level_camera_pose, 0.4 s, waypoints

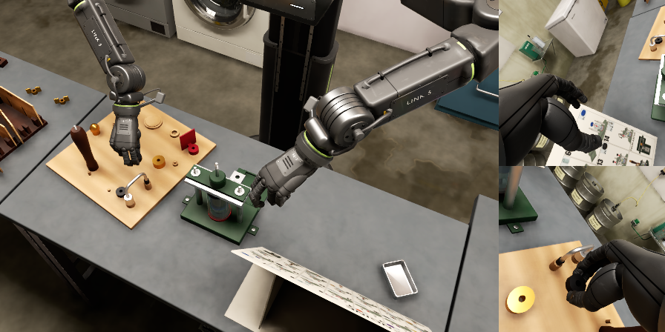R -273 897 681, 0 100 0, -9 0 -100, 19, tips 13 22 104, 20 54 106, 5 53 105, -8 34 49, -17 34 45. L 60 664 424, 0 100 0, 92 0 39, 50, tips 12 -8 104, 20 -70 106, 5 -71 105, -8 -34 56, -18 -33 50. Base. Camera 985, 2 81 59, 100 -2 0
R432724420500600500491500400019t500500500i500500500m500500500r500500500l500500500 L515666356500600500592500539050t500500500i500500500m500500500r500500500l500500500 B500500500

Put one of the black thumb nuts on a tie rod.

R450706410500600500505500400005t502518495i498490497m500492497r500501498l500500498 Li500501500m500501500
